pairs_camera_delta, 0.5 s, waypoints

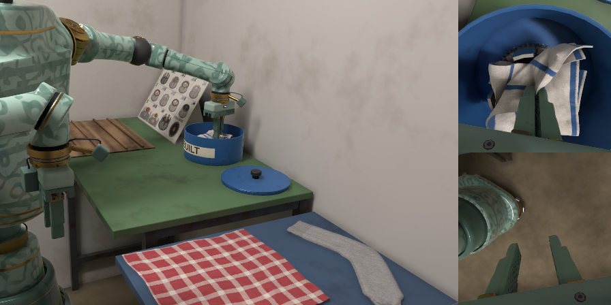R -310 129 801, -7 94 32, 56 30 -77, 36. L -40 -62 1596, -7 94 32, -66 19 -73, 3. Base. Camera 537, 7 -94 -32

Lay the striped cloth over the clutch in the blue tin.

R: position x=-1 y=+0 z=+0 | L: position x=+7 y=-12 z=-2 rotation rx=-0.2 ry=+2.5 rz=+0.5 grip=-3 | base forward=+0 left=+0 turn_left=+0.0
